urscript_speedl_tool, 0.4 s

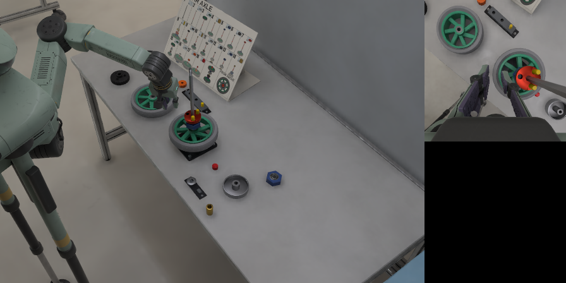R -150 1149 1201, 9 94 33, 97 0 -25, 24. Base. Camera 1334, 0 75 66, 100 0 0

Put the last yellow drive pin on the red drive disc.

speedl(in_tool([0.137, 0.033, 0.151, -0.22, -0.02, 0.62]), a=5)
rq_move(203)
set_base([0.000, 0.000, 0.000])
